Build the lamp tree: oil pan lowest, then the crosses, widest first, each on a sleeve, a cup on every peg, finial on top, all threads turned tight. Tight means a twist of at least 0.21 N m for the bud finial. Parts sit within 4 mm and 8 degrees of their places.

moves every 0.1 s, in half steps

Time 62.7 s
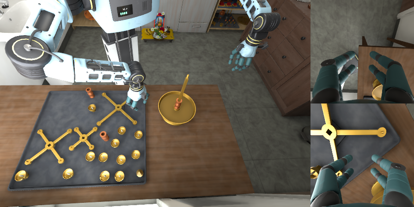C559 R483657349500600500566500575042t519471631i519529631m481529631r481471631e415572331 L609627392500600500509500400032t519524631i519476631m481476631r481524631e588559465

R498446502e502444500 L498444502e500444496
R498432502e500436500 L498430502e500434496
R498424502e498432500 L498422502e500432498
R498426502e498432500 L498424502e500434496
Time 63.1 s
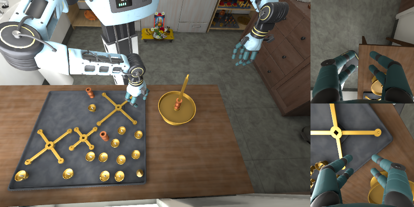C559 R483648349500600500566500575042t519471631i519529631m481529631r481471631e415563331 L609617392500600500509500400032t519524631i519476631m481476631r481524631e588549465

R498430500e500434500 L496430502e500436496
R498434500e500436500 L496434502e500438496
R498436500e500438500 L498436502e500438496
R498436500e502438500 L498436502e500438496
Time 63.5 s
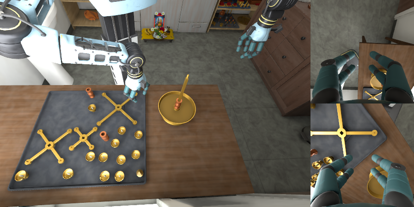C559 R483637349500600500566500575042t519471631i519529631m481529631r481471631e415553330 L609606392500600500509500400032t519524631i519476631m481476631r481524631e588539465

R498442502e502440500 L498442502e501440494
R498454502e504448500 L498454500e501446494
Re504466500 L498472500e499462492
hold
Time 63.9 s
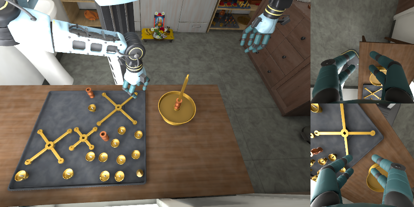C559 R483629349500600500566500575042t519471631i519529631m481529631r481471631e415544331 L609599392500600500509500400032t519524631i519476631m481476631r481524631e588530465

hold
hold
hold
R484506502
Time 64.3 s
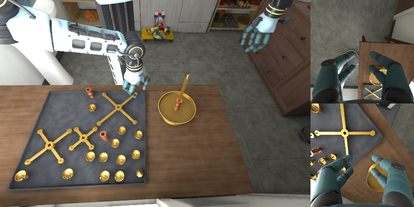C559 R483629349500600500566500575042t519471631i519529631m481529631r481471631e415543331 L609598392500600500509500400032t519524631i519476631m481476631r481524631e588529465

R468516502
R445532503
R427546505
R406560511
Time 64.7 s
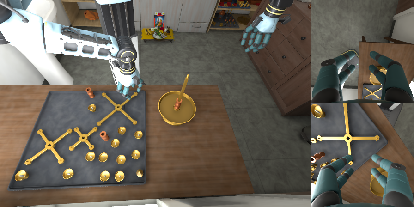C559 R475634349500600500566500575042t519471631i519529631m481529631r481471631e410545331 L609598392500600500509500400032t519524631i519476631m481476631r481524631e588529465

R389572517
R380580524
R381582532498502500500
R393578535
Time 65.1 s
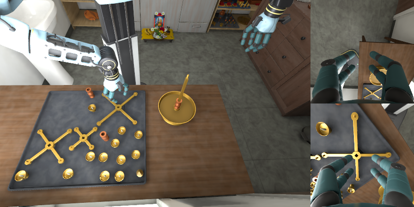C559 R457647352500600500566500575042t519471631i519529631m481529631r481471631e397548336 L609598392500600500509500400032t519524631i519476631m481476631r481524631e588529465

R409572533 L498498502
R433562524
R454550517e478522517
R473532511e489516511
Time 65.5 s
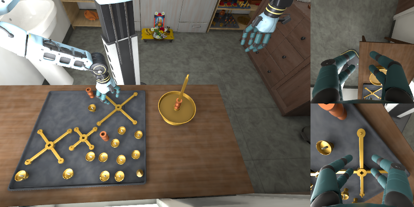C559 R447656356500600500567500575042t519471631i519529631m481529631r481471631e391552339 L608598392500600500509500400032t519524631i519476631m481476631r481524631e588529465

hold
R494506503
hold
hold
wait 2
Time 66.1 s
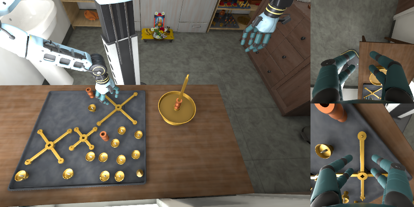C559 R446658356500600500567500575042t519471631i519529631m481529631r481471631e390553340 L609598392500600500509500400032t519524631i519476631m481476631r481524631e588529465

hold
R500500502
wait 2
R500516502t500505500i500495500m500495500r500505500
R500534502
R500542502t500505500i500495500m500494500r500506500
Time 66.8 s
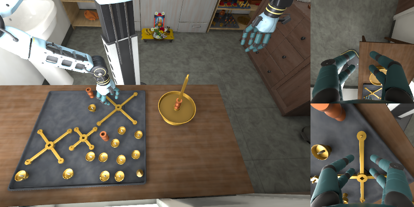C559 R446661357500600500567501574034t519475631i519525631m481525631r481474631e392554340 L609598392500600500509500400032t519524631i519476631m481476631r481524631e588529465

R500540502t500505500i500495500m500494500r500506500
R498530502t500505500i500495500m500494500r500506500
R498524502t500505500i500495500m500494500r500506500
Rt500505500i500495500m500494500r500506500
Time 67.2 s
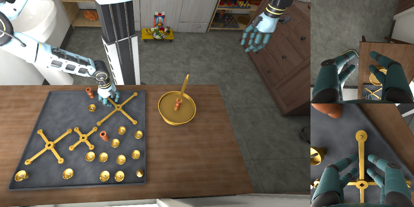C559 R446666357500600500567500575022t519481631i519520631m481518631r481481631e394557340 L609598392500600500509500400032t519524631i519476631m481476631r481524631e588529465

Rt500505500i500495500m500494500r500506500
Rt500505500i500495500m500494500r500506500
Rt500505500i500495500m500494500r500506500
Rt500505500i500495500m500494500r500506500
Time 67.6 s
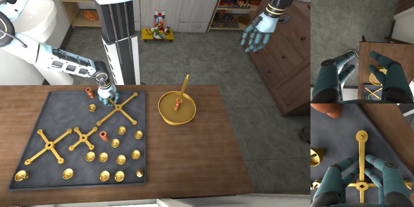C559 R446667357500600500567501575011t519487631i519514631m481512632r481487632e394558340 L609598392500600500509500400032t519524631i519476631m481476631r481524631e588529465

Rt500501500i500495500m500499500r500500499
Rt500501500i500499500m500497499r500503499
Rt500512495i500483492m500480491r500520491
Rt500524487i500468480m500466478r500535479
Rt500530481i500459468m500457466r500543467
hold
R500492500t500528482m500458466
R500486500
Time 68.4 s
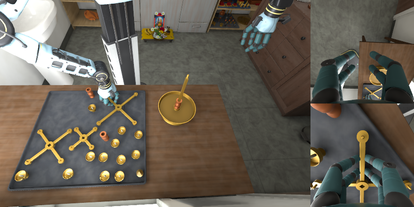C559 R446667357500600500567500575005t519490630i519511631m481511631r481489631e394558340 L609598392500600500509500400032t519524631i519476631m481476631r481524631e588529465

R500472500
R502460500
R512440499
R529418495
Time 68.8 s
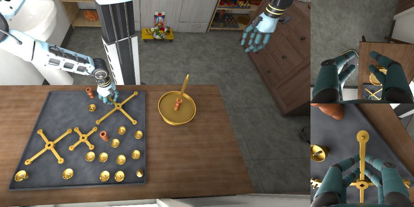C559 R446662356499600500567500575005t519490630i519511631m481511631r481489631e392555340 L609598391500600500509500400032t519524631i519476631m481476631r481524631e588529465

R562400487498500498500
R593388481498502496500
R618382478497502496500e556468467
R627376479497502496500e575468465
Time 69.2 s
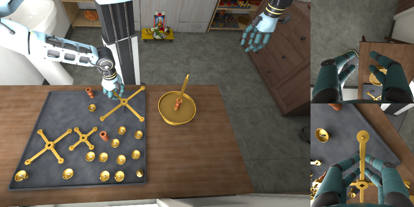C559 R459645354500600500567500574005t519490630i519511631m481511631r481489631e396550337 L608598392500600500509500400032t519524631i519476631m481476631r481524631e588529465

R627366485497502496500e581466467
R622358493497502496500e580456469
R612350504495502495500
R607346511495502493500t500527483m500458465
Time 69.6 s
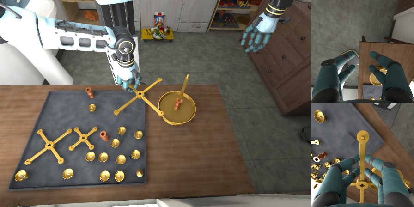C559 R479624352501600499568500573005t519490630i519511631m481511631r481490631e408544332 L609598392500600500509500400032t519524631i519476631m481476631r481524631e588529465

R613350516495504493500
R621360517
R631374514497504496500
R639388513497502496500e628454509
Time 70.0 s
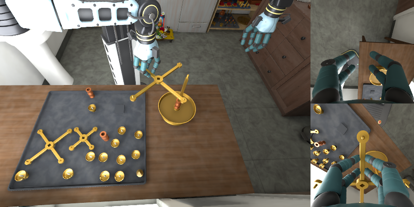C559 R498602353503600497570500572005t519490630i519511631m481511631r481489631e425537330 L609598392500600500509500400032t519524631i519476631m481476631r481524631e588529465

R634412512497502496500e621464519
R620438511e606476525
R590470507e582492524
R560496505e554500519
